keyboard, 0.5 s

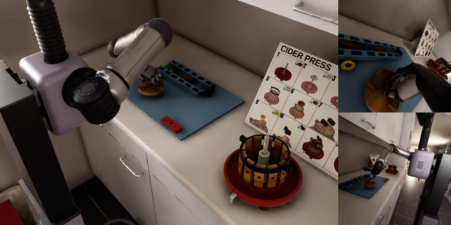R -123 807 1194, 6 98 20, 96 0 -30, 17, tips 12 20 105, 20 50 105, 5 49 106, -9 34 52. Base. Camera 868, -4 63 78, 100 7 0

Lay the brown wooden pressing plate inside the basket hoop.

> d86 r36 s78 e6 x15 thumb 0 4 -1 ring 0 1 -2
